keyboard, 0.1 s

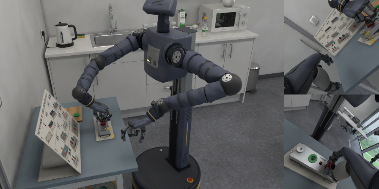R -243 818 1219, 0 100 1, 98 0 21, 17, tips 20 32 123, 25 60 125, 6 68 125, -9 42 56, -22 42 51. L -62 775 984, -25 94 -25, 95 29 13, 66, tips 15 -6 125, 24 -87 125, 7 -87 125, -10 -40 66, -21 -39 59. Base. Camera 897, -1 48 88, 100 2 0

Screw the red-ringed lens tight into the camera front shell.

R> z9 thumb -3 -1 -1 index 1 1 -1 middle -1 2 -1
